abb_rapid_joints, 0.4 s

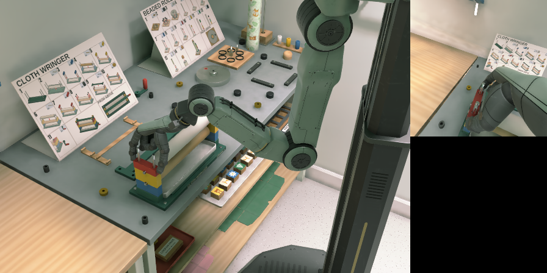R joints -17 -3 133 -8 -89 41, 523 136 151, 14 33 -93, 94 -35 1, 53, tips 19 8 148, 19 104 150, 8 54 75, -14 51 67. Torso joints 658. Base. Camera 111 1189 1119, 17 -77 -62, -98 -22 0
MoveAbsJ [-16.5,-2.7,133.2,-8.0,-88.8,41.1], vmax, fine, tool0;
g_MoveTo 52.6;
Set_thumb [19.4,7.6,148.5];
Set_index [19.3,104.5,150.0];
Set_middle [8.1,54.1,75.5];
Set_ring [-13.5,51.3,67.3];
Set_torso [657.8];
Set_base [0.0,0.0,0.0];

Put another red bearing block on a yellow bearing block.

MoveAbsJ [-16.5,-0.5,135.3,-8.0,-93.0,40.4], vmax, fine, tool0;
g_MoveTo 55.6;
Set_thumb [19.3,5.0,148.4];
Set_index [19.3,107.2,150.1];
Set_middle [8.2,53.2,76.1];
Set_ring [-13.5,50.9,67.6];
Set_base [0.2,0.0,0.0];
